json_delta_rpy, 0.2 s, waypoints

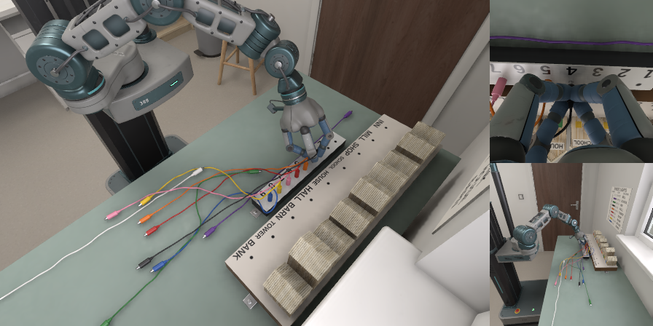R 631 184 800, 50 -5 -87, 65 69 33, 6, tips 0 -10 153, 8 0 152, 0 15 155, -16 0 156. Camera 841 -270 1404, -43 41 -80, 74 68 -5

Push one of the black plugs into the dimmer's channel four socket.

{"arm": {"position": {"x": -1.3, "y": -0.3, "z": -10.8}, "rotation": {"roll": -0.1, "pitch": 0.2, "yaw": 0.1}, "grip": 0.00, "thumb": {"thumb_x": 0.0, "thumb_y": 11.9, "thumb_z": -7.7}, "index": {"index_x": -19.4, "index_y": 0.0, "index_z": -13.6}, "middle": {"middle_x": 0.0, "middle_y": -27.2, "middle_z": -18.3}, "ring": {"ring_x": 29.5, "ring_y": 0.0, "ring_z": -19.5}}}
